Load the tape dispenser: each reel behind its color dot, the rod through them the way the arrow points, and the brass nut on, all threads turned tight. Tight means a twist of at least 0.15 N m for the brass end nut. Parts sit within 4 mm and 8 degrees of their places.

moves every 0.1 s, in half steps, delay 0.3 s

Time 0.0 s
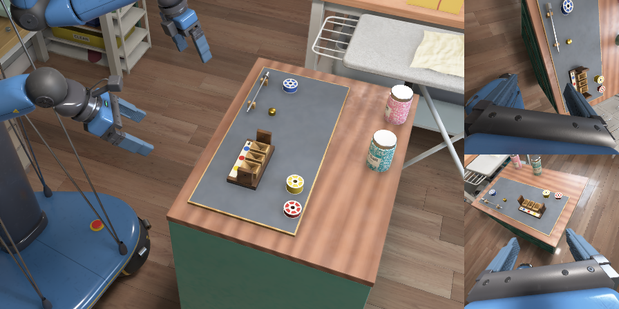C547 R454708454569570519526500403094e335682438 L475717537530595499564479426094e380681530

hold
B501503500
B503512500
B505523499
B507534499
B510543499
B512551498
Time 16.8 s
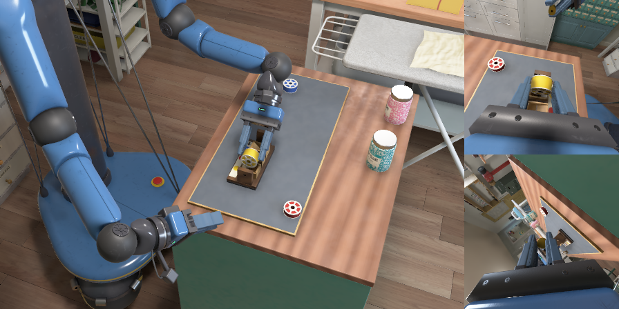C547 R492740422579536549450585519020e403708459 L511750474472562426406500535042e462710564

L500514500500500500517
hold
hold
hold
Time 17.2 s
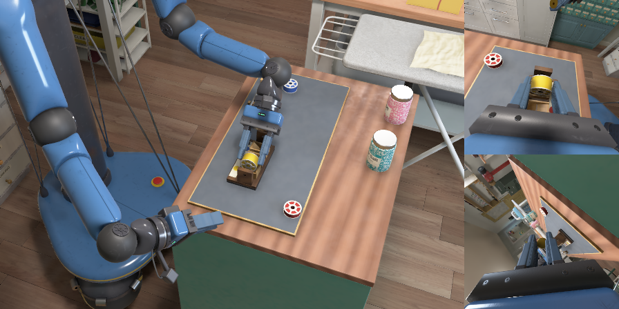C547 R492740422579536549450585519020e403708459 L510753474472562427406499535042e462710564

hold
hold
hold
L500500500
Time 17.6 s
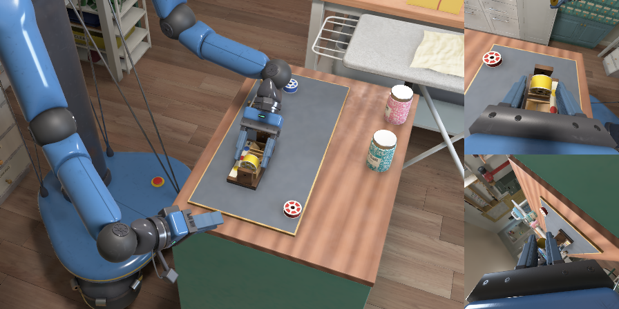C547 R492740422579536549450585519020e403708459 L511754474472562427406499535059e462710564

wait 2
L502476504500500500503
L505454504500502496500
L508446498509512479500
L513448491518522461500
L517460480522532448500
L517478473526538441500
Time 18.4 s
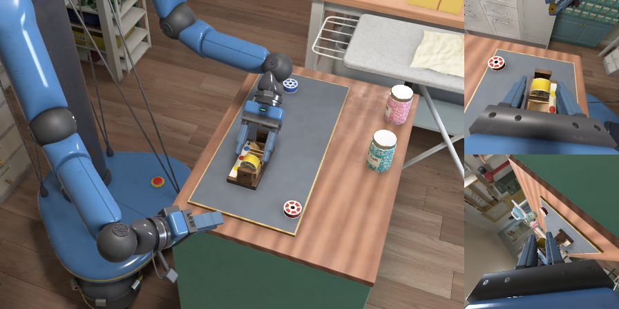C547 R492740422579536549450585519020e403708459 L512746475473566429408505539062e463710563

L519490467526542439500
L520498465528544438500
L520506465528546438500
L522512464526548439500
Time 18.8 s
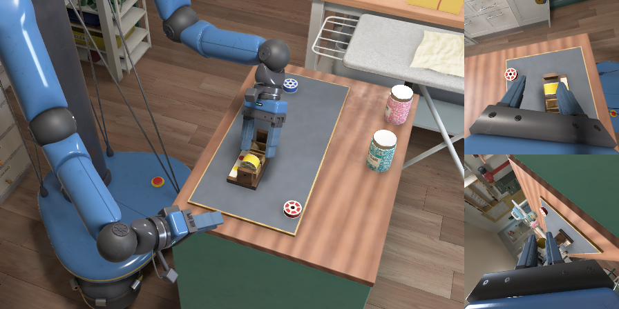C547 R492740422579536549450585519020e403708459 L516740469490585448431531565062e466707554

L523518463527550440500
L522520461530550441500
L523524463530550441500
L524526465530550441500
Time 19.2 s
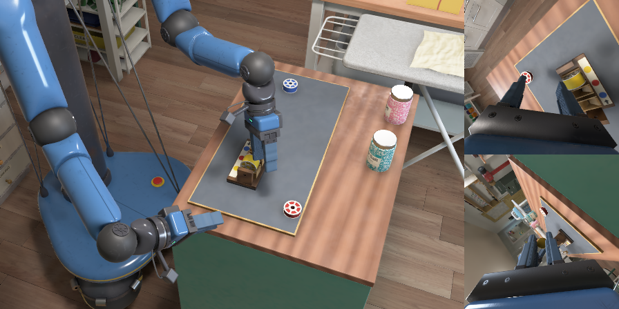C547 R492740422579536549450585519020e403708459 L520743460517593466478537590062e465704544

L524528472527544448500
L520528478524538456500
L516524487516528467500
L510518493511518478500
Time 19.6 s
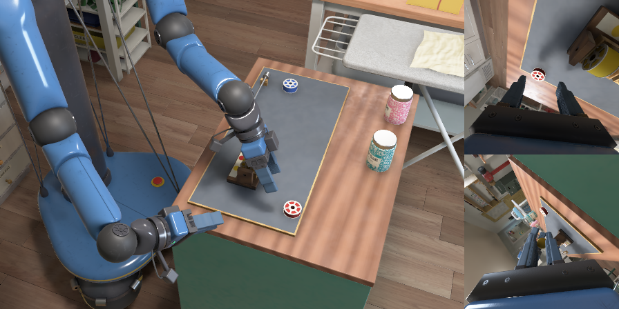C547 R492740422579536549450585519020e403708459 L525749453545586475525515596062e462702538

L504510500506508490500
hold
hold
L500500500
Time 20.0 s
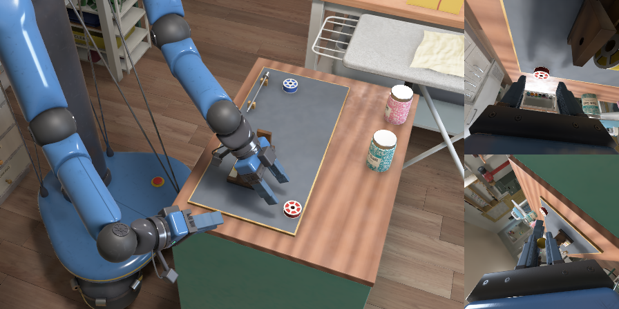C547 R492740422579536549450585519020e403708459 L528753450556579475541500591062e461701537

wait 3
L510514497
L520530492
L527538488
L529538487
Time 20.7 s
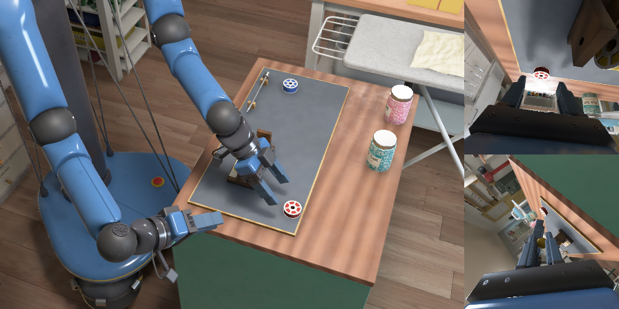C547 R492740422579536549450585519020e403708459 L528753450556579475541500591062e461701536

L524532490
L515520494
L506510499
hold
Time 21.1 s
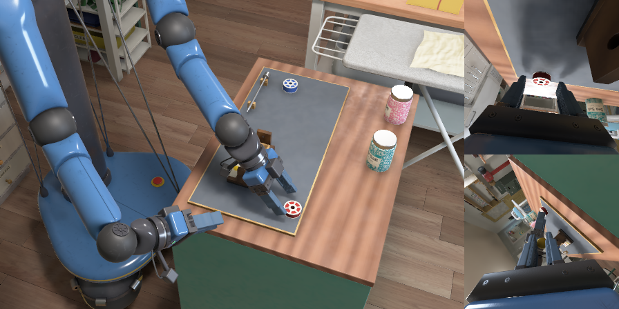C547 R492741422579536549450585519020e403708459 L534762448556579475540500591062e466696531

hold
hold
hold
L500498500500500500478
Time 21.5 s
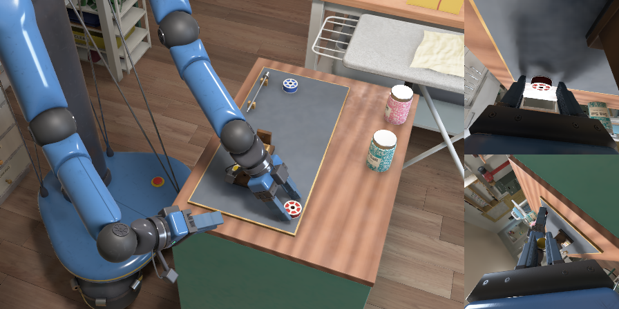C547 R492740422579536549450585519020e403708459 L536764447556579475541500591062e467695530

L498498501
hold
hold
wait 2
L500500500
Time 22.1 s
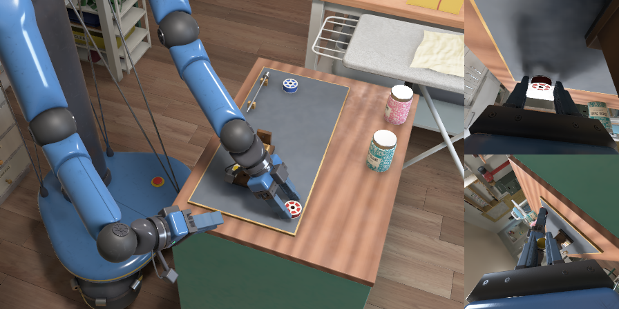C547 R492740422579536549450585519020e403708459 L535763447556579475541500591044e466695530

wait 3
L499490503498496501500
L497472506497492506500
L492456515489482517500
L486452525482466530500
L479454538476454540500
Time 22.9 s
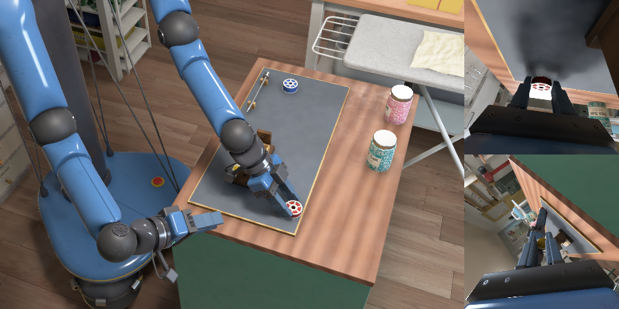C547 R492741422579536549450585519020e403708459 L535762448556579476539501592042e466696531

L474454545472446549500
L471460552470442554500
L472464553469442557500
L470468554469444557500
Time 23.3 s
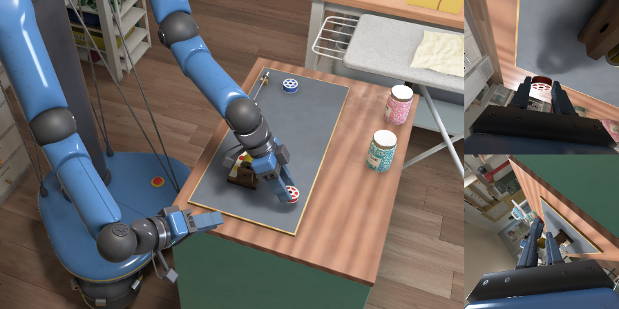C547 R492740422579536549450585519020e403708459 L532752454541588476509522597042e466700538

L468474555469448557500
L468480555468452560500
L469484553468454560500
L471490552468458560500
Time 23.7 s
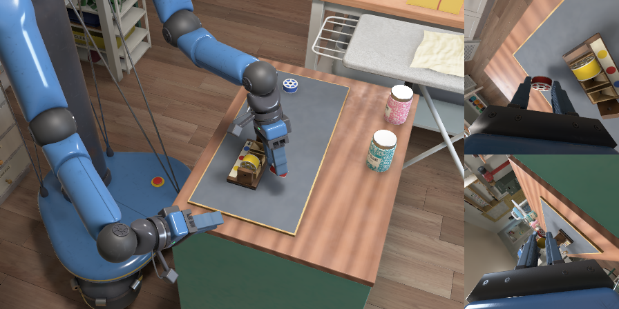C547 R492740422579536549450585519020e403708459 L526745464517593469463536586042e467703545

L472498549468464560500
L475508543469468557500
L479520534472474549500
L484528522478484536500
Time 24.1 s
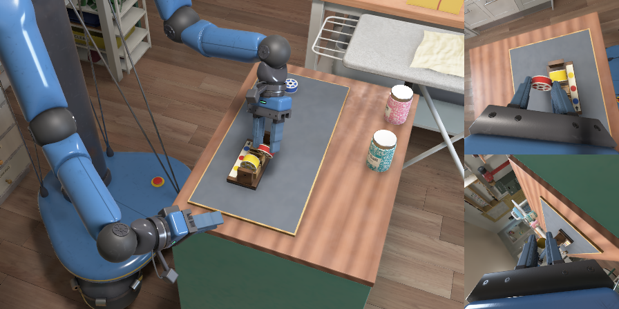C547 R492740422579536549450585519020e403708459 L519741476491585448422526557042e466708558

L492532511485490524500
L498526505493496513500
L499512503497500504500
hold
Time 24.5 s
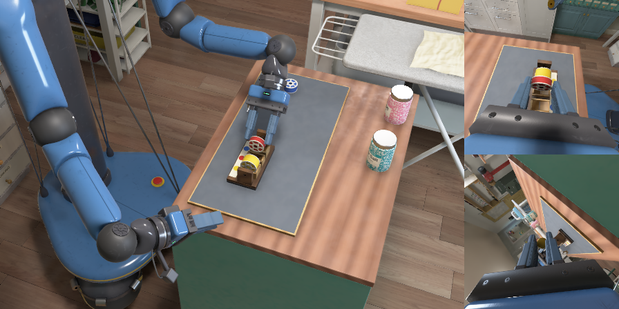C547 R492740422579536549450585519020e403708459 L515745484474566429407504537042e461711567

hold
hold
hold
L500508500
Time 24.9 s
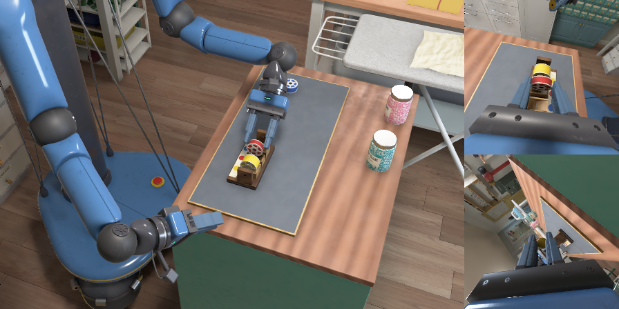C547 R492740422579536549450585519020e403708459 L514748484472561426407500536042e461711567

L500516500
L500518500
L500516500
L498514501
L500512500500500500517
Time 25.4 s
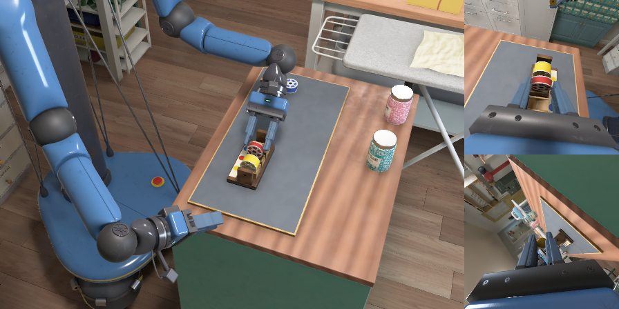C547 R492740422579536549450585519020e403708459 L514751484472562426407500536042e461711567

L500508500
hold
hold
hold
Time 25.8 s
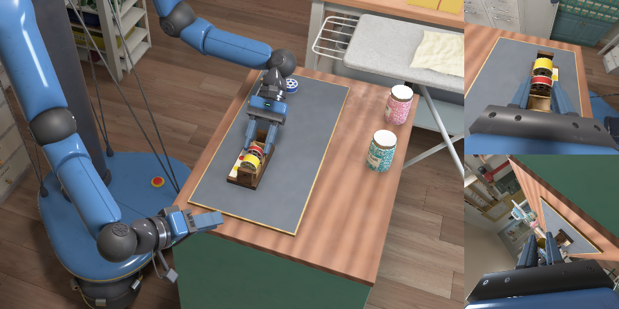C547 R492740422579536549450585519020e403708459 L514753484472561426407500536042e462711567

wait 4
L501498502
hold
hold
hold
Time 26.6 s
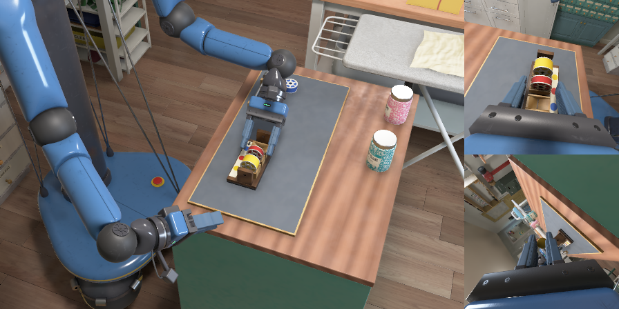C547 R492740422579536549450585519020e403708459 L514754484472562426407500536059e462711567

L501480511502500499503
L505462527504500495500
L509460552512504480500
L511466573524508465500
L516478591535512455500
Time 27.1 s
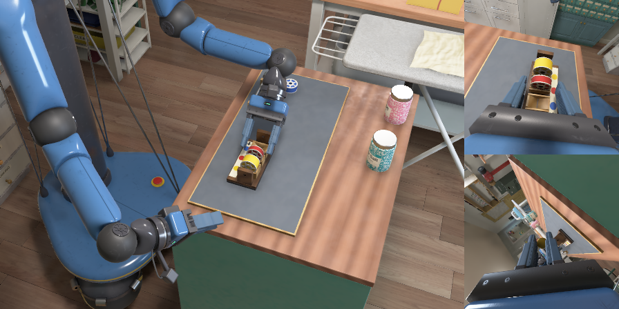C547 R492740422579536549450585519020e403708459 L515752485472562427407500536059e461711568

L519490601539516450500
L519500605543520448500
L520506607544520447500
L522510606545522449500
